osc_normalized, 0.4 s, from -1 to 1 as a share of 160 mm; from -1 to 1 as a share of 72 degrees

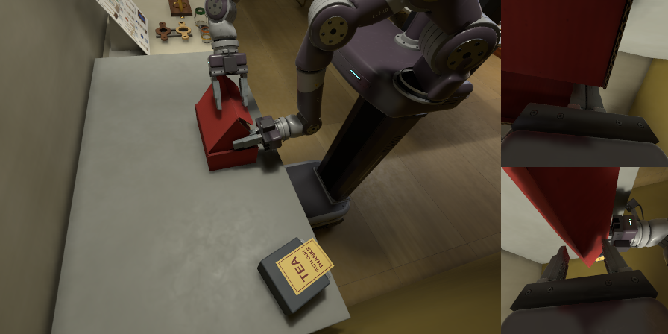R 488 32 190, -1 58 -82, -100 0 1, 62. L 489 105 107, 98 1 -19, -1 100 -1, 6. Base. Camera 615 531 615, -23 -53 -81, -96 27 9

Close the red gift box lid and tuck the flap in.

[0.024, 0.001, -0.040, -0.002, -0.184, 0.001, 0.17, 0.000, 0.000, 0.000, 0.000, 0.000, 0.000, 0.92, 0.000, 0.000, 0.000]
